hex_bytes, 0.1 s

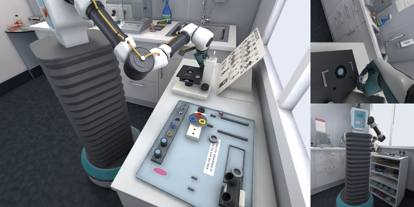R 246 424 813, 38 92 4, -12 1 99, 7, tips 15 31 124, 16 62 125, 7 45 63, -10 43 56, -22 42 51. Base. Camera 1382, -2 65 76, 100 3 0

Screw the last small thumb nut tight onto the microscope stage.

8018057FF8B47FF9D7FFF800800800800800800800800800800800800800800800800800800
